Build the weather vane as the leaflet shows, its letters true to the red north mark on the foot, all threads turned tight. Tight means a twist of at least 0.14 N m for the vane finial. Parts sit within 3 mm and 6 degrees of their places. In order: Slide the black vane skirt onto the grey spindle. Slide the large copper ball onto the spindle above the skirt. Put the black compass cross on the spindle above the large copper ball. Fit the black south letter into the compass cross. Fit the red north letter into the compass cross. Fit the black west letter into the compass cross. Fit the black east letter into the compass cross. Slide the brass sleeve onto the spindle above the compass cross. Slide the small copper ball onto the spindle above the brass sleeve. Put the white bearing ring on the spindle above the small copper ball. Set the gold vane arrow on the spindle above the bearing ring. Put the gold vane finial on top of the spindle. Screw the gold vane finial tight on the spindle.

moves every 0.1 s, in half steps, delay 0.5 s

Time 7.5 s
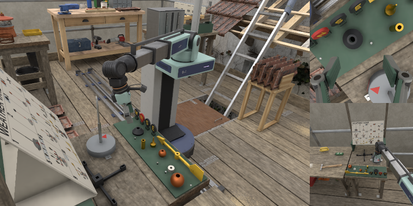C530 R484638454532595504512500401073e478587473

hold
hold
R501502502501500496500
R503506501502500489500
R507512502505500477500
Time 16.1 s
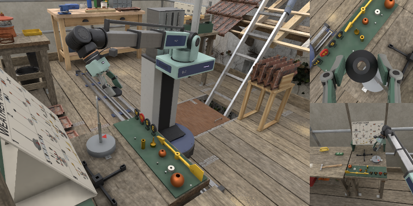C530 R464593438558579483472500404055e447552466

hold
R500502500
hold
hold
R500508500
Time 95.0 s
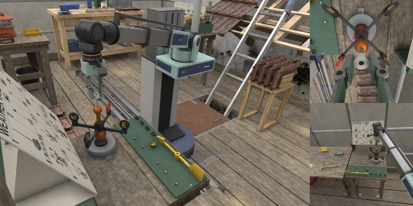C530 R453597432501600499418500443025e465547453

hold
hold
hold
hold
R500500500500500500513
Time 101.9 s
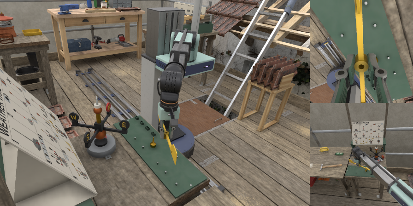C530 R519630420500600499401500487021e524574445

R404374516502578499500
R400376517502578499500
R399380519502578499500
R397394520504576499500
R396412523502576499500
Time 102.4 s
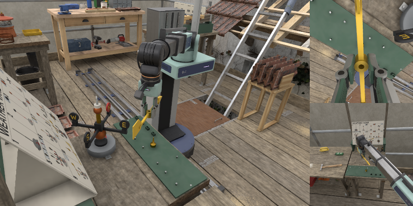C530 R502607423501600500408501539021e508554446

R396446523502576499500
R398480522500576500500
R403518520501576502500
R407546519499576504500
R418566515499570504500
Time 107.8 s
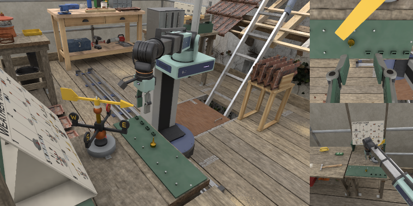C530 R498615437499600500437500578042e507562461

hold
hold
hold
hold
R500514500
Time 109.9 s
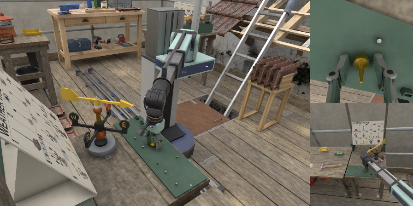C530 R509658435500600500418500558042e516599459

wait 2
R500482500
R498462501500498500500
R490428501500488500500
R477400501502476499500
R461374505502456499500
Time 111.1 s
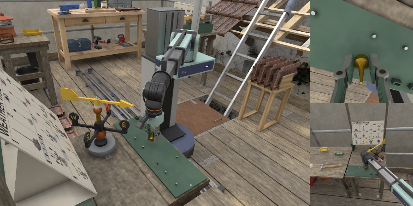C530 R506644435500600501413500549025e513587459

R436368524494420500500
R409390505496420499500
R377412487498418501500
R358426472500418500500
R347440465501418502500
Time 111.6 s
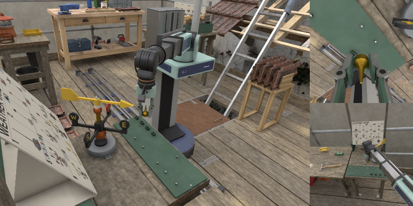C530 R498614440500600500400500500025e506561463

R346450463503422501500
R359464465503430503500
R380480471503440503500
R417498480501458504500
R449514488501474502500
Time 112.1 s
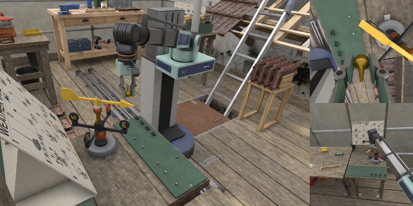C530 R476595438502600498415500447025e486544461

R477516493
hold
hold
hold
hold
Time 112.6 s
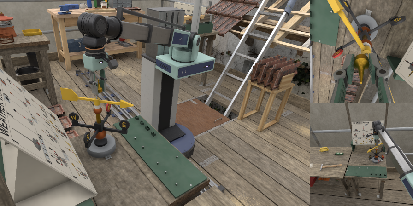C530 R454592432500600500441500419025e466541453

R500504500
R501510502
R501514502
R500516500
R500514500
R500514500
hold
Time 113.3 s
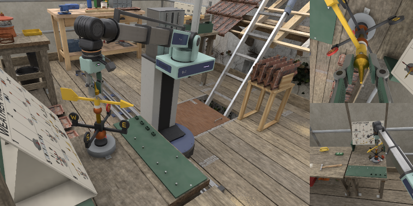C530 R452593432500600500442500418025e465542453

hold
hold
R500500500500528500500
R500500500500562500500
R500500500500602500500
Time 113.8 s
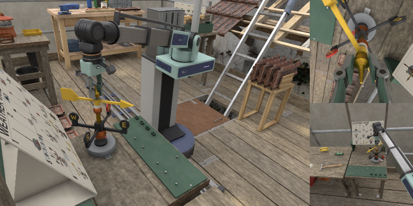C530 R452596432500600500442500418025e465545453

R500500500500630500500
R500500500500648500500
R500500500500656500500
R500500500500660500500
R500500500500660500500
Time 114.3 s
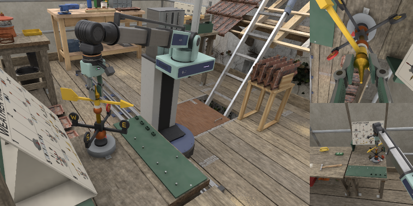C530 R453597432500600500434500425025e465545453

R500500500500662500500
R500500500500660500500
R500500500500660500500
R500500500500660500500
R500500500500662500500
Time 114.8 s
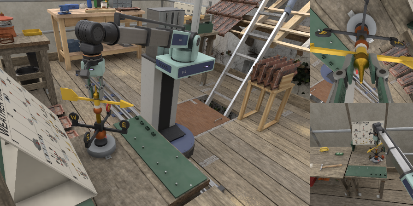C530 R453597432500600500401500511025e465545453

R500500500500662500500
R500500500500662500500
R500500500500660500500
R500500500500660500500
R500500500500660500500
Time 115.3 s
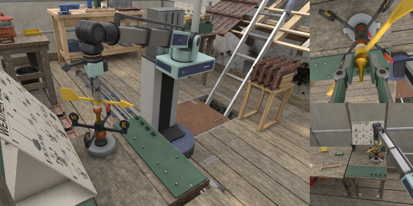C530 R453597432500600500463500593025e465545453

R500500500500662500500
R500500500500658500500
R500500500500642500500
R500502500500618500510
R500500500500578500509
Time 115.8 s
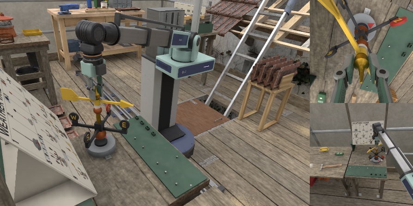C530 R453597432500600500573500568025e465545453

R500500500500544500500
hold
R500500500500500500500
R500500500500470500500
R500500500500438500500
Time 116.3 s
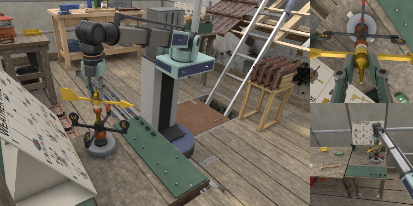C530 R453597432500600500599500485025e465545453

R500500500500398500500
R500500500499368498500
R500500500499348498500
R500500500500340500500
R500500500500336500500
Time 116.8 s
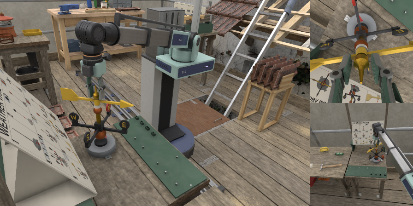C530 R453597432500600500595500470034e465545453

R500500500500336500500
R500500500500336500500
R500500500500336500500
R500500500500336500500
R500500500500334500500
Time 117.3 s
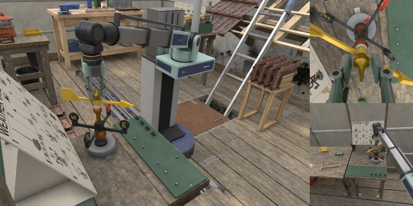C530 R453597432500600500580500560034e465545453

R500500500500334500500
R500500500500334500500
R500500500500336500500
R500500500500336500500
R500500500500336500500
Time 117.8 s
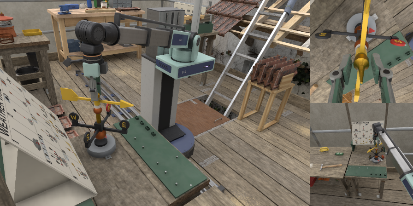C530 R453597432500600500482500598034e465545453

R500500500500336500500
R500500500500336500500
R500500500500336500500
R500500500500336500500
R500500500500336500500
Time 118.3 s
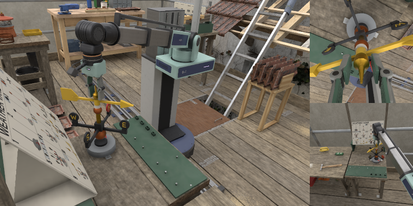C530 R453597432500600500404500527034e465545453

R500500500500334500500
R500500500500334500500
R500500500500334500500
R500500500500340500500
R500500500500356500500
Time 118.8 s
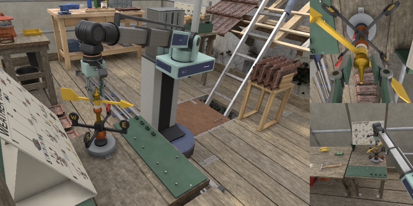C530 R453597432500600500433500426034e465545453

R500500500500380500500
R500500500500420500500
R500500500500456500500
hold
hold
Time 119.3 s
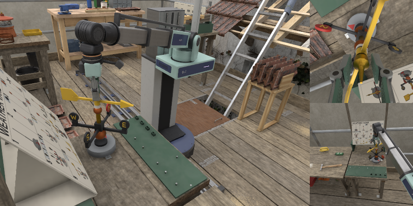C530 R453597432500600500537500407034e465545453

hold
hold
R500500500500500500478
hold
hold
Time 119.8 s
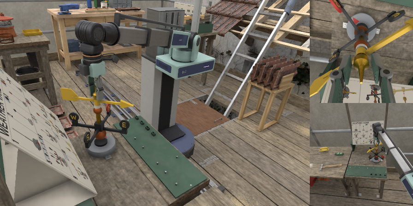C530 R453597432500600500573500432034e465545453

hold
hold
hold
R500500500500516500500
R501500502500544500500
R501500502500584500500
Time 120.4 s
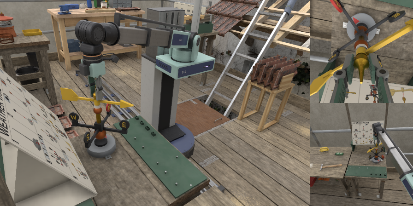C530 R453597432500600500574500433025e465545453

R501500502500620500500
R501500502500644500500
R501500502500656500500
R501500502500662500500
R501500502500664500500
R501500502500664500500
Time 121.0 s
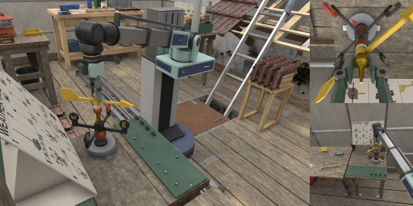C530 R453597432500600500546500411025e465545453

R501500502500664500500
R501500502500664500500
R501500502500666500500
R501500502500666500500
R501500502500666500500
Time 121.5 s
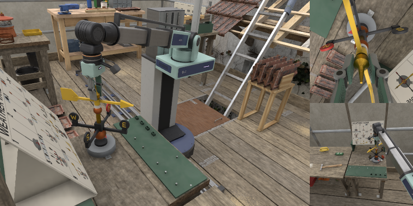C530 R453597432500600500444500417025e465545453

R501500502500664500500
R501500502500664500500
R501500502502664499500
R501500502502664499500
R501500502500666500500
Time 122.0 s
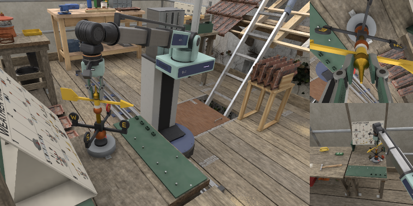C530 R453597432500600500401500514025e465545453

R501500502500666500500
R501500502500666500500
R501500502500664500500
R501500502500664500500
R501500502500664500500
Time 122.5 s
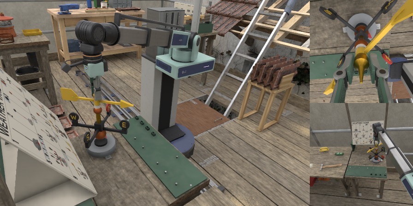C530 R453597432500600500469500595025e465545453

R501500502499664498500
R501500502500664500500
R501500502500654500500
R501500502500636500500
R501500502500602500510
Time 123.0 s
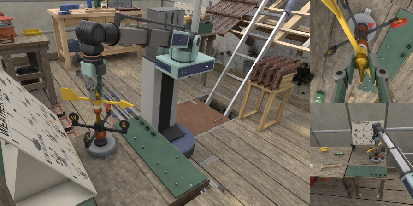C530 R453597432500600500572500570025e465545453

R501500502500562500509
hold
R500500500
hold
hold
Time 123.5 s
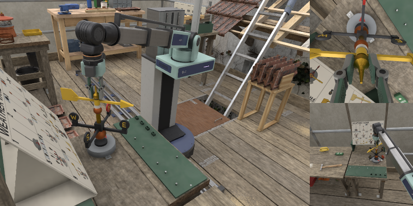C530 R453597432500600500599500485025e465545453

R500500500500484500500
R500500500500456500500
R500500500500418500500
R500500500500380500500
R500500500500356500500
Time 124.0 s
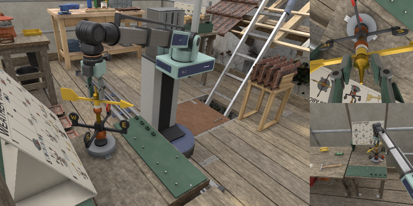C530 R453597432500600500594500466034e465545453

R500500500500342500500
R500500500500338500500
R500500500500336500500
R500500500500336500500
R500500500500336500500
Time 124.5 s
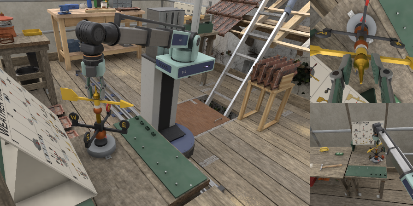C530 R453597432500600500598500520034e465545453

R500500500500336500500
R500500500500336500500
R500500500500336500500
R500500500500334500500
R500500500500334500500
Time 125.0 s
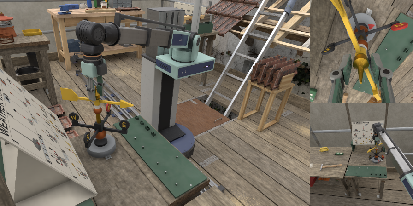C530 R453597432500600500536500593034e465545453

R500500500500334500500
R500500500501336502500
R500500500501336502500
R500500500500336500500
R500500500500336500500
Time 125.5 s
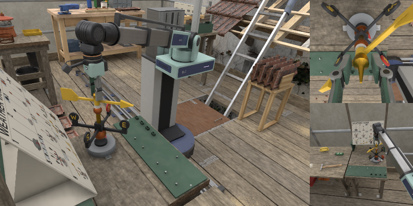C530 R453597432500600500432500574034e465545453

R500500500500336500500
R500500500500336500500
R500500500500336500500
R500500500500336500500
R500500500500334500500
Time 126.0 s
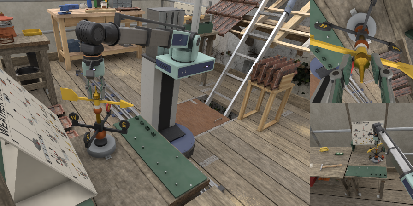C530 R453597432500600500408500461034e465545453

R500500500500334500500
R500500500500346500500
R500500500500366500500
R500500500500400500500
R500500500500440500500
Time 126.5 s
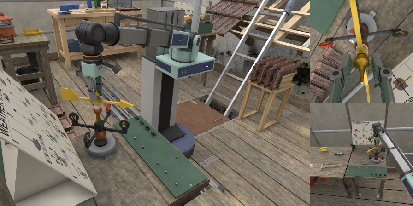C530 R453597432500600500494500400034e465545453

hold
R500500500500490500500
hold
hold
hold
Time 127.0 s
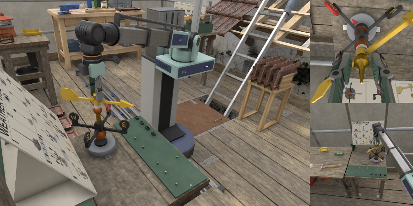C530 R453597432500600500568500427034e465545453

R500500500500500500479
hold
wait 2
R500500500500506500500
R500500500500530500500
R500500500500562500500
